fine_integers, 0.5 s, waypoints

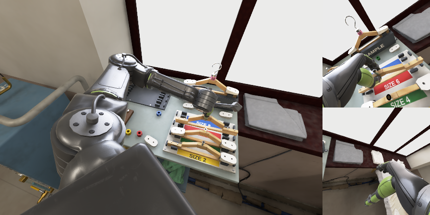R 579 -113 399, 0 0 -100, 100 0 0, 96, tips 15 -12 123, 21 106 124, 4 106 125, -13 107 122, -28 104 102. L 483 279 121, 8 -9 -99, -81 -59 -1, 11, tips 15 -34 124, 23 -59 125, 6 -59 125, -10 -42 57, -22 -41 52. Base. Head 54 48. Camera 71 65 640, 39 54 -74, 81 -59 0
57884,-11322,39915,-22211,-22214,43,9600,1494,-1202,12307,2111,10563,12425,394,10632,12533,-1255,10667,12163,-2815,10435,10223,48300,27934,12063,27552,-14019,1671,1059,1452,-3359,12397,2338,-5890,12535,598,-5947,12509,-974,-4233,5704,-2178,-4111,5196,0,0,0,9438,8335

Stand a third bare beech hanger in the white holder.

57872,-11323,39898,-22214,-22208,55,9600,1492,-1200,12307,2112,10562,12425,393,10631,12533,-1256,10666,12164,-2816,10434,10224,48113,28050,9698,27693,-14092,1353,0,1557,-3858,12301,2312,-5638,12437,593,-5732,12409,-972,-4247,5794,-2121,-4108,5194,17,3,-4,9434,8334
